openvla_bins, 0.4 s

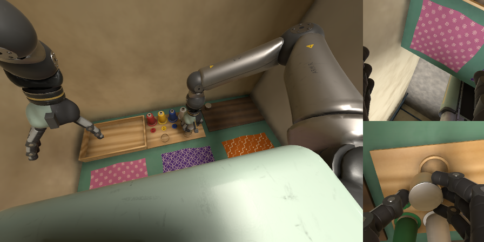R 55 30 689, -1 50 87, -98 17 -11, 37, tips 0 -26 144, 23 19 145, 0 29 147, -23 18 145. L -336 61 365, -22 76 60, 82 -18 54, 126, tips 0 76 145, 23 -74 147, 0 -74 147, -23 -74 147. Base. Head -12 60. Camera 1495, 0 -50 -87

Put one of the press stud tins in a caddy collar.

75 141 121 128 128 128 45 128 128 128 128 128 128 128 128 128 128 128 128 128 128 128 128 128 128 255 128 128 128 128 128 128 128 128 128 128 128 128 128 128 128 128 128
